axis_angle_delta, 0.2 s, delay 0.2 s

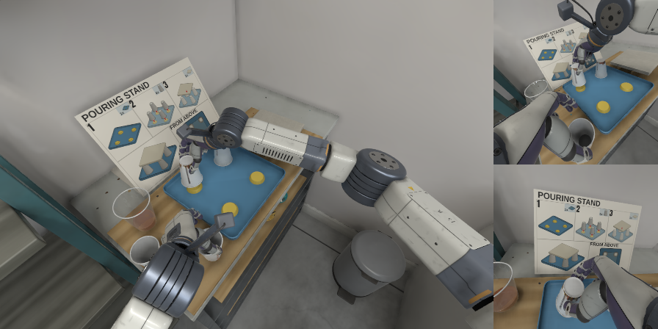R 777 -89 997, 7 44 -89, 99 -15 0, 40, tips 15 17 124, 23 72 125, 6 72 125, -10 42 59, -22 40 53. L 555 -12 1006, -1 -40 -92, -100 3 0, 80, tips 15 1 124, 23 -94 126, 6 -94 125, -10 -40 66, -21 -39 59. Base. Camera 320 50 1515, 51 -40 -77, -63 -78 -1

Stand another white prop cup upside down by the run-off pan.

right position: 0.0 -0.1 -0.7; rotation: -0.80 -0.48 -0.37 0.2; gripper: 2.5; thumb: 0.0 0.6 -0.1; index: 0.0 -0.3 0.0; middle: 0.0 -0.3 0.0; ring: 0.0 0.0 0.1; little: 0.0 0.0 0.0
left position: 0.1 0.0 -1.1; gripper: 8.1; thumb: 0.0 0.0 0.0; index: 0.0 0.0 0.0; ring: 0.0 0.0 0.0; little: 0.1 0.0 -0.1
base: 0.0 0.0 0.0
